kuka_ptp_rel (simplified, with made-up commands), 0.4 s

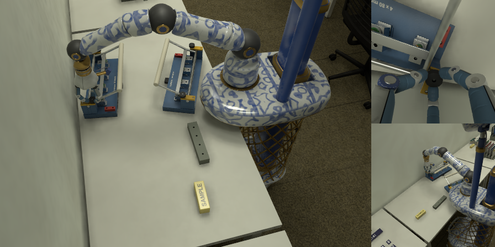R joints 1 58 -13 62 12 61 -84, 662 -85 111, 1 -1 -100, 33 94 -1, 21, tips 0 -18 146, 18 8 146, -16 9 146. Torso joints 572. Base. Camera 528 945 1158, -15 -60 -78, -97 25 0

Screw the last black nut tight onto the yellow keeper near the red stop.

PTP_REL {A1 -5.26, A2 1.38, A3 -10.83, A4 0.28, A5 10.50, A6 1.15, A7 44.90}
GRIP(6.5)
SET_index({index_x -1.0, index_y 1.3, index_z 0.3})
